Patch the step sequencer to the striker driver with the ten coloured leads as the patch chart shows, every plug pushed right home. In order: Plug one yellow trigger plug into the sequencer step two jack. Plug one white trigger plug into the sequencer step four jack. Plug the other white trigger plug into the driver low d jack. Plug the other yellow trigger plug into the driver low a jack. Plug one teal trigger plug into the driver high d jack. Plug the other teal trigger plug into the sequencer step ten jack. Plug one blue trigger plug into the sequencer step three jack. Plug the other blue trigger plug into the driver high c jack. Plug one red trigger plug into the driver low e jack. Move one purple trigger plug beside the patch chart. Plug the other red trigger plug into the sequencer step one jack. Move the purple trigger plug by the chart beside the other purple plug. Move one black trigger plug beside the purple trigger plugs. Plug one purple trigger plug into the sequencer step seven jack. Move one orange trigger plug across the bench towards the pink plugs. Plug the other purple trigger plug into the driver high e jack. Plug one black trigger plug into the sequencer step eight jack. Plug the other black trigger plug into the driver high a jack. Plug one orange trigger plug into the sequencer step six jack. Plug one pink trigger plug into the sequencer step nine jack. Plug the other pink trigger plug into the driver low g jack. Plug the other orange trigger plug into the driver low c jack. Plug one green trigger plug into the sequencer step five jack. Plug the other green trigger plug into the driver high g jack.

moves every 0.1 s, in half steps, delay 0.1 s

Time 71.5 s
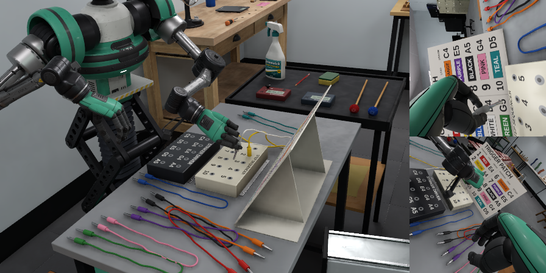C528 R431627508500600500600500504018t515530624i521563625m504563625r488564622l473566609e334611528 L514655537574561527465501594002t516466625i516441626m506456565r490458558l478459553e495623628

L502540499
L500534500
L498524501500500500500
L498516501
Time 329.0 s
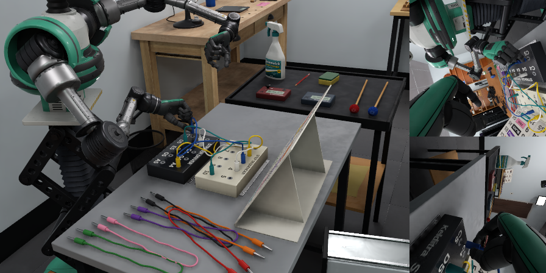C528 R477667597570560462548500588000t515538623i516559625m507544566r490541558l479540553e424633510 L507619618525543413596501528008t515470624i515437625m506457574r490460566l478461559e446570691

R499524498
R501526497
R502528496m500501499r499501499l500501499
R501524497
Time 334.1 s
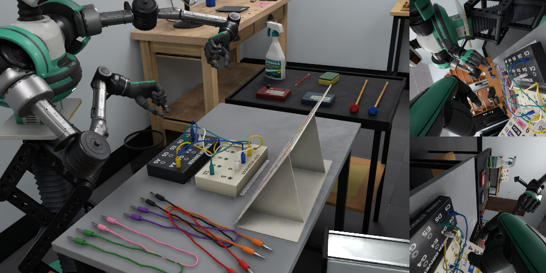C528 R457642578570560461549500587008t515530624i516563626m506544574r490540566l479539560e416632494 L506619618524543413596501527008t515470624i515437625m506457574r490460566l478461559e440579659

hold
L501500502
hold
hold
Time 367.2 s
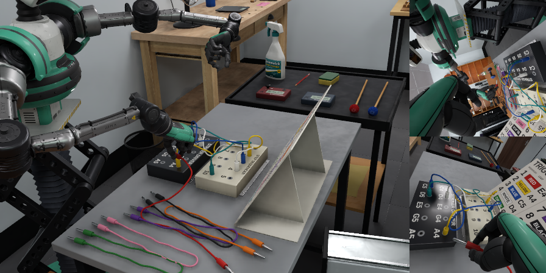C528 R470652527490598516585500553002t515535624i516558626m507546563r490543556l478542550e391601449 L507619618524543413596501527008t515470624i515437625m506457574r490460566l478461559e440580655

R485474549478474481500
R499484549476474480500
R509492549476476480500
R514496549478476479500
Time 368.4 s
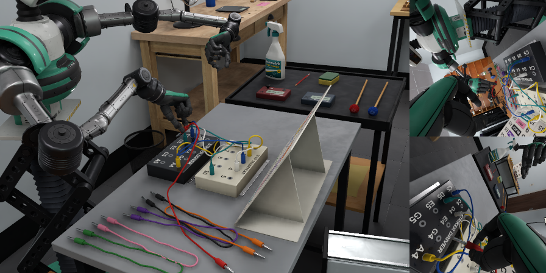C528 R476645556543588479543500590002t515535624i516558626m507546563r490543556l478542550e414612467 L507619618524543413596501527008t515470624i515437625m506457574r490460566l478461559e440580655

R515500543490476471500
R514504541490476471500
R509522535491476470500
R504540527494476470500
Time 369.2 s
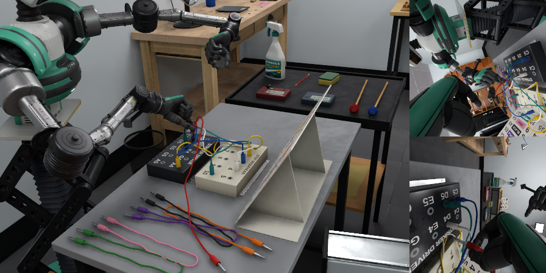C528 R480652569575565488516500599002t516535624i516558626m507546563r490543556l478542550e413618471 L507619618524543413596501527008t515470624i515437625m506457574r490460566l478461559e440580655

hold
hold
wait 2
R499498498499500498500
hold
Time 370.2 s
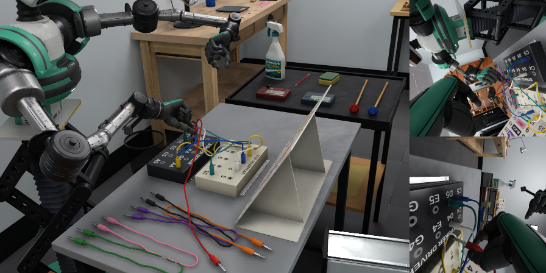C528 R481654568579560488515499599002t516535624i516558626m507546563r490543556l478542550e411619471 L507619618524543413596501527008t515470624i515437625m506457574r490460566l478461559e440580655

R501528497
R499526498
R500518500
R500510500
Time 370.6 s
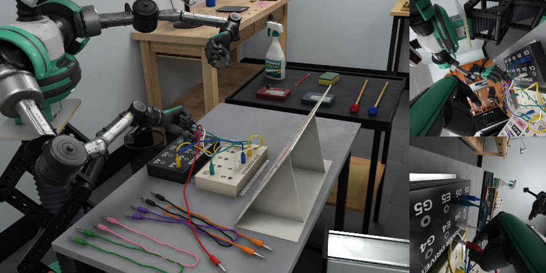C528 R481660568582557488515499599002t516535624i516558626m507546563r490543556l478542550e408622471 L507619618524543413596501527008t515470624i515437625m506457574r490460566l478461559e440580655

hold
hold
hold
R497504502
R497510502
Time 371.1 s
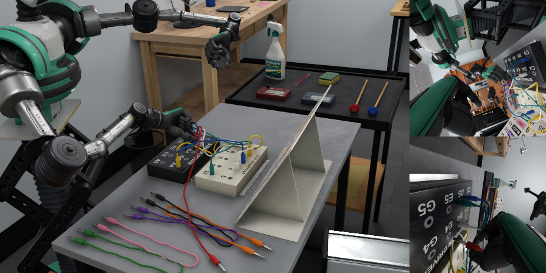C528 R481661568582557488515499599002t516535624i516558626m507546563r490543556l478542550e408623472 L507619618524543413596501527008t515470624i515437625m506457574r490460566l478461559e440580655

R497512502
R498510501
R498508501
R500508500
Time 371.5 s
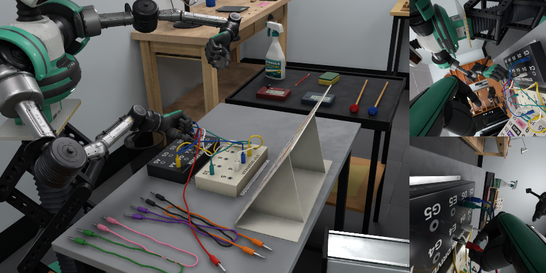C528 R480663568582557488515499599002t516535624i516558626m507546563r490543556l478542550e407624472 L507619618524543413596501527008t515470624i515437625m506457574r490460566l478461559e440580655

hold
hold
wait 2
R496502501
R491504501
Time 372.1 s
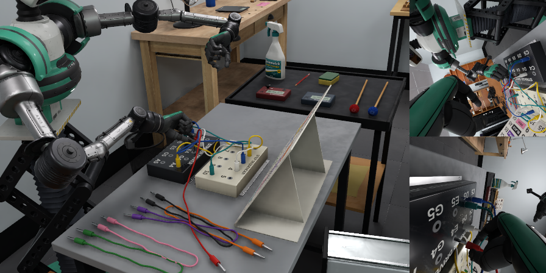C528 R481664568582557488515499599002t516535624i516558626m507546563r490543556l478542550e407625472 L507619618524543413596501527008t515470624i515437625m506457574r490460566l478461559e440580655

R487504502
R486502500e499498498
R488504501
R491508501
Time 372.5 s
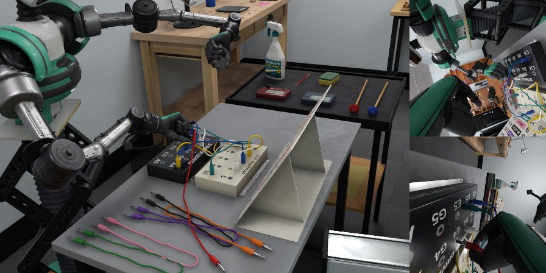C528 R478665569582557488515499599002t516535624i516558626m507546563r490543556l478542550e406625472 L507619618524543413596501527008t515470624i515437625m506457574r490460566l478461559e440580655

R494512502
R498512501
R500510500
hold
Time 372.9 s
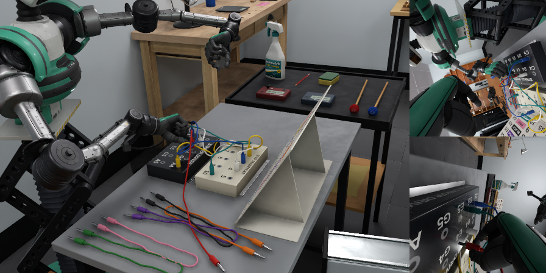C528 R477666569582556488515499599002t514535624i516558626m507546563r490543556l478542550e405626472 L507619618524543413596501527008t515470624i515437625m506457574r490460566l478461559e440580655

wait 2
R499500498t501508498i501492498
R500498500t499500500i500499500
Rt500499500i500501500
Rt500498500i500501500
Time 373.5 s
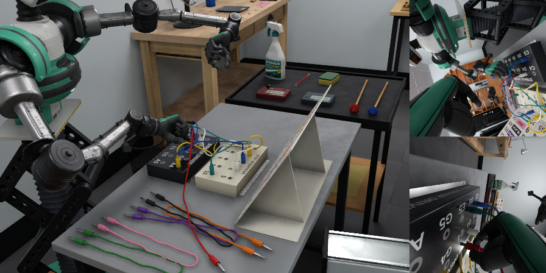C528 R477667569582557488515499599003t514535624i516559626m507546563r490543556l478542550e405626473 L507619618524543413596501527008t515470624i515437625m506457574r490460566l478461559e440580655

R503498498499500506500i500502499
R505496497500500510500t500498500i499503500
R505496497t500498500
R502498499m500500501r500499501l500500501
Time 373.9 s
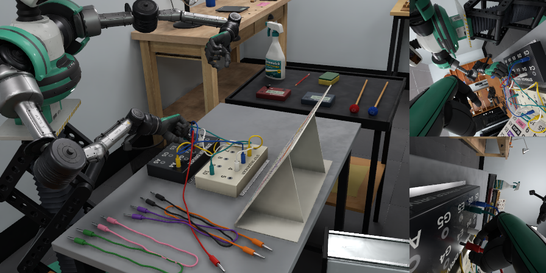C528 R478667569580559488515500599006t514532625i515561626m507546563r490543556l478542550e407624472 L507619618524543413596501527008t515470624i515437625m506457574r490460566l478461559e440580655

Rm500498504r500498504l500499503
Rt501500500m500497506l501497504
Ri500500499m500499504r500498506l500499504
Rm500500503r500500504l500499502
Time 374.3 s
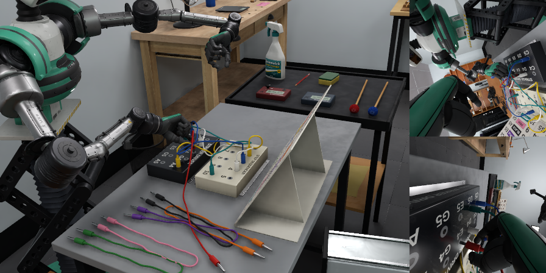C528 R478666568579560488515500599008t514531624i515563626m507543566r490541559l478540553e407624472 L507619618524543413596501527008t515470624i515437625m506457574r490460566l478461559e440580655

Rm500500502r500500503l500500502
Rm500500502r500500502
Rm500500502r500500502l501500502
Rm500500502r500500502
Rm500500502r500500502l500500502
Rm499500502l500500502
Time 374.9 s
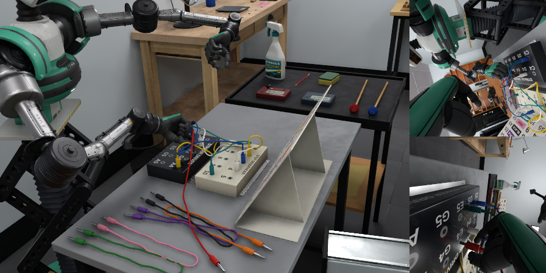C528 R478666568579560488515500599007t515531625i515563625m507543571r490541565l479539558e407624472 L507619618524543413596501527008t515470624i515437625m506457574r490460566l478461559e440580655

Rt500506500i500496500m499501503l500500502
hold
Ri500496500
Rt500502500i500499500
R499500503t502515495i503486495m500500499r500500499l501500499
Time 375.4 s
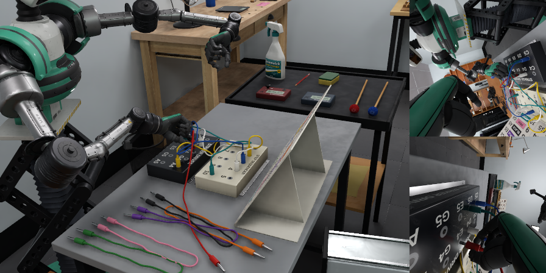C528 R478666568579560488515500599003t515534625i515561626m506544574r490541566l478539559e407624472 L507619618524543413596501527008t515470624i515437625m506457574r490460566l478461559e440580655

Rt503529487i505473487m500500497r500500497l501500497
Rt505538480i507464480
Rt505536480m500500497r500500497
Rt505536480m500500497r500500497l500500498
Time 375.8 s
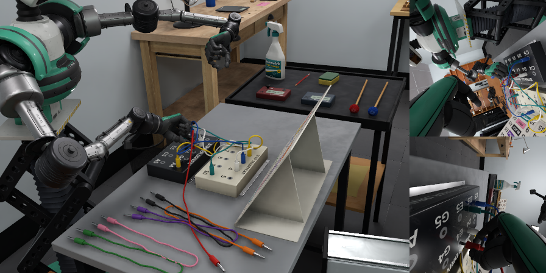C528 R478666569579560488515500599000t515537624i517559625m506544572r490541563l479539557e407624473 L507619618524543413596501527008t515470624i515437625m506457574r490460566l478461559e440580655

Ri507465480m500500497l500500498
Rm500500497r500500497l500501498
R500498500t505535481m500500497r500500497l501501498
hold
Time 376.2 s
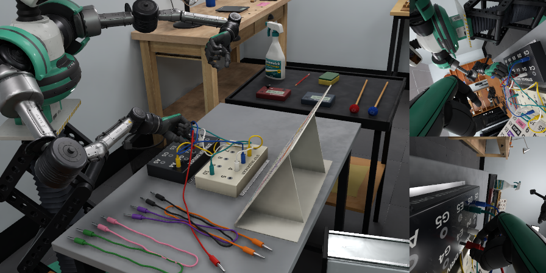C528 R478667569579560488515500599000t515537624i516559625m506544568r490540560l479540554e407624472 L507619618524543413596501527008t515470624i515437625m506457574r490460566l478461559e440580655

Rt502519492i503481492m500500499r500500499l500500499
Rt499500500i500499500m500500502r500500502l500499501
Rt500499500i500501500m500500502r500500502
Rt500499500i500502500
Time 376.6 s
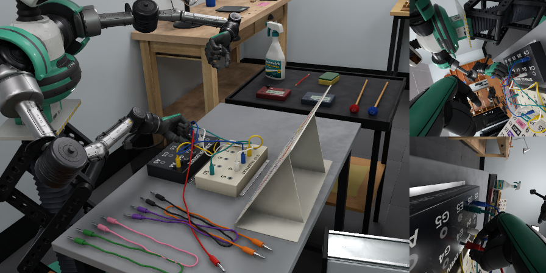C528 R478666569579560488515500599002t515535624i516560625m506544568r491540560l479540554e407624472 L507619618524543413596501527008t515470624i515437625m506457574r490460566l478461559e440580655

Rt500499500i500502500
Ri500502500
Rt500499500i500502500
Rt500499499i500501500
Ri500499500
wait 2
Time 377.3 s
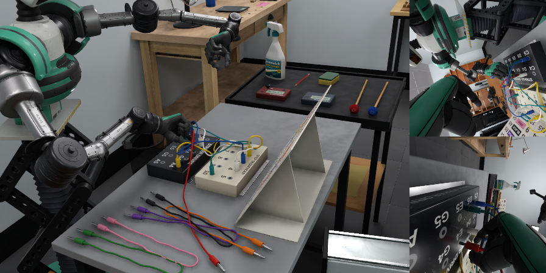C528 R478666569579560488515500599006t515533624i516563625m506544569r491540560l479539554e407624472 L507619618524543413596501527008t515470624i515437625m506457574r490460566l478461559e440580655

R498500501
hold
R500500500
R503500498
hold
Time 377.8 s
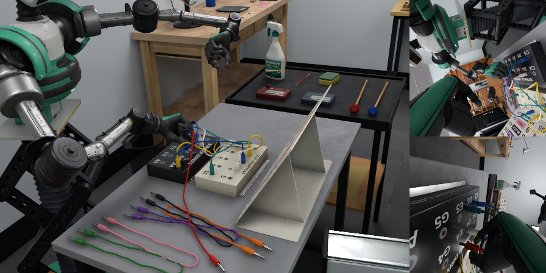C528 R478666569579560488515500599006t515532624i516562625m506544569r491540560l479539554e407624473 L507619618524543413596501527008t515470624i515437625m506457574r490460566l478461559e440580655

hold
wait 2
Rt500502501i500496500m500499506r499500506l500500505
hold
Rt500503501i500496500
